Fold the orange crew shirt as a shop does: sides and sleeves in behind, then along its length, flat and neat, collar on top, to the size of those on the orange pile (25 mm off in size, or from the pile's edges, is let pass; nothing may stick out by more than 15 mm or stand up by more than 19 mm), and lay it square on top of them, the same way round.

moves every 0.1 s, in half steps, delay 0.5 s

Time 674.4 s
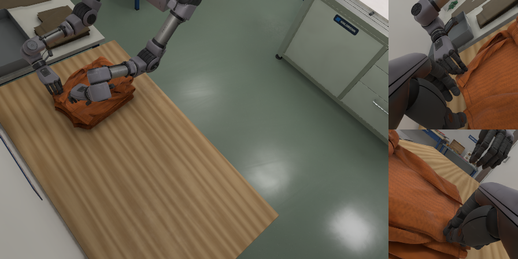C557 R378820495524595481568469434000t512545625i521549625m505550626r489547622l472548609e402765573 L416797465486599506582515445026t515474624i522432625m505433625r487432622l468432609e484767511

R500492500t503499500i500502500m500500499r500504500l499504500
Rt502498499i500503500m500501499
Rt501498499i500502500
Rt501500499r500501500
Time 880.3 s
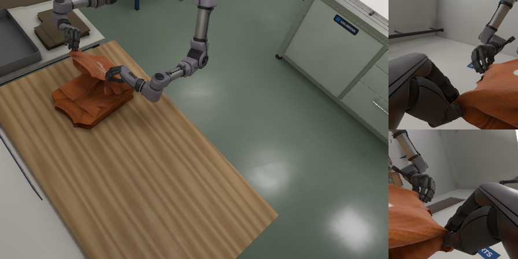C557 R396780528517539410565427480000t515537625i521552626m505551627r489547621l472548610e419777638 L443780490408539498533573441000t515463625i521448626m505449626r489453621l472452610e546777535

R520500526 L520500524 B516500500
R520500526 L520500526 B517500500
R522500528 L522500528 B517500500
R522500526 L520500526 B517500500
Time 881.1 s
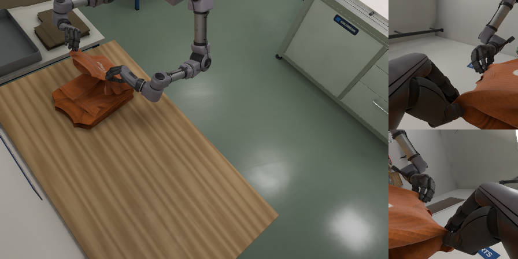C557 R396779528516539410565427480000t515537625i521552626m505551627r489547621l472548610e414777642 L443780490408539498533573440000t515463625i521448626m505449626r489453621l472452610e550778531

R520500524 L520500524 B515500500
R518500522 L518500524 B515500500
R518500522 L518500524 B515500500
R516500522 L516500520 B514500500
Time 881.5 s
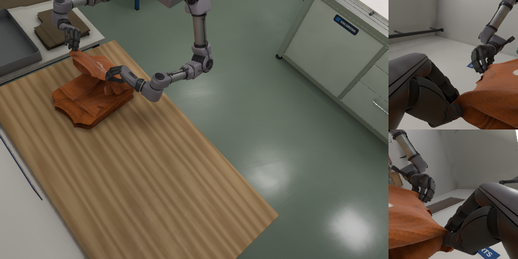C557 R396779528516539410565427480000t515537625i521552626m505551627r489547621l472548610e412777643 L443779490408539498533573440000t515463625i521448626m505449626r489453621l472452610e552777529

R516500520 L516500520 B513500500
R516500518 L516500520 B512500500
R514500518 L514500518 B511500500
R512500518 L514500516 B510500500
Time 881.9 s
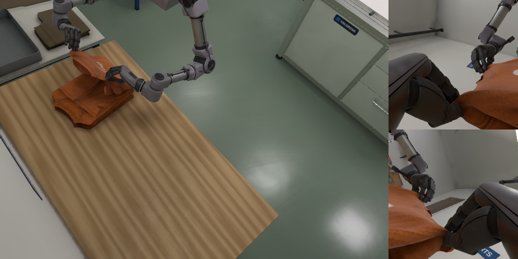C557 R396779528516539410565427480000t515537625i521552626m505551627r489547621l472548610e408775645 L442780490408539498533573440000t515463625i521448626m505449626r489453621l472452610e555776526

R510500514 L512500514 B509500500
R512500512 L510500512 B508500500
R510500510 L508500510 B507500500
R506500510 L508500508 B506500500
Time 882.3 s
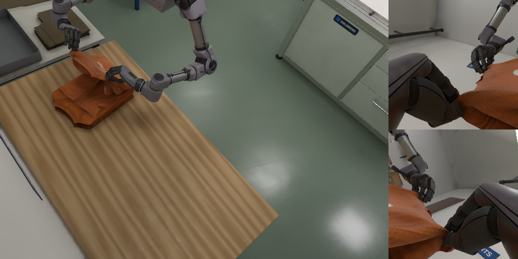C557 R396779528517539410565426480000t515537625i521552626m505551627r489547621l472548610e405773647 L442779490408539498533573440000t515463625i521448626m505449626r489453621l472452610e556774524

R504500508 L506500508 B505500500
R504500504 L504500506 B503500500
R502500504 B502500500
R502500502
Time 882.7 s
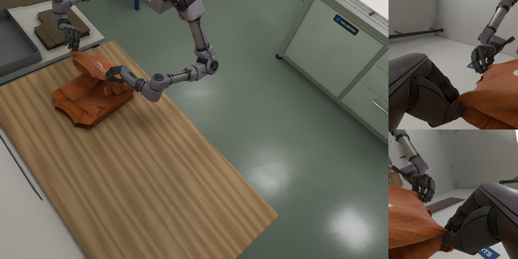C557 R396779528517539409565426480000t515537625i521552626m505551627r489547621l472548610e404771647 L442779490408539498533573440000t515463625i521448626m505449626r489453621l472452610e558772522

hold
hold
hold
hold
